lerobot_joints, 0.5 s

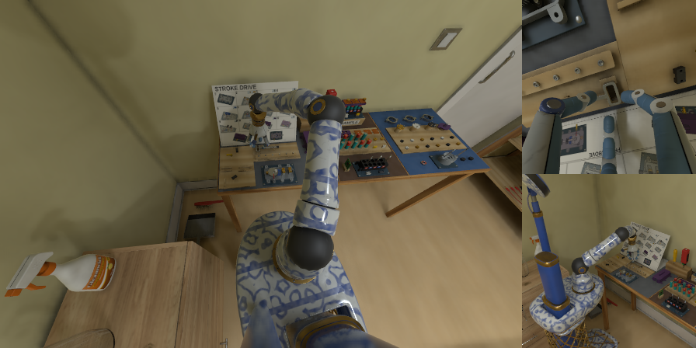R joints 30 61 51 81 -52 61 -3, 618 -13 41, 3 -2 -100, 83 55 2, 42, tips 0 -29 146, 25 14 147, -25 15 146. Torso joints 527. Base. Head -14 57. Camera 8 134 728, 52 -13 -84, -25 -97 0
{"j1.pos": 30.4, "j2.pos": 60.7, "j3.pos": 50.9, "j4.pos": 80.9, "j5.pos": -52.1, "j6.pos": 61.1, "j7.pos": -2.8, "grip.pos": 29, "thumb_x.pos": 0.0, "thumb_y.pos": -28.9, "thumb_z.pos": 146.4, "index_x.pos": 24.9, "index_y.pos": 14.2, "index_z.pos": 146.7, "middle_x.pos": -25.0, "middle_y.pos": 14.5, "middle_z.pos": 146.3, "t1.pos": 527.1, "forward.pos": 0.0, "left.pos": 0.0, "turn_left.pos": 0.0, "pan.pos": -14.4, "tilt.pos": 57.3}

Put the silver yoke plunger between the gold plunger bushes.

{"j1.pos": 30.2, "j2.pos": 61.2, "j3.pos": 49.8, "j4.pos": 81.7, "j5.pos": -53.2, "j6.pos": 59.1, "j7.pos": -1.9, "grip.pos": 29, "thumb_x.pos": 0.0, "thumb_y.pos": -29.0, "thumb_z.pos": 146.4, "index_x.pos": 24.6, "index_y.pos": 14.8, "index_z.pos": 146.0, "middle_x.pos": -24.9, "middle_y.pos": 14.6, "middle_z.pos": 146.1, "t1.pos": 527.1, "forward.pos": 0.0, "left.pos": 0.0, "turn_left.pos": 0.0, "pan.pos": -14.5, "tilt.pos": 57.3}
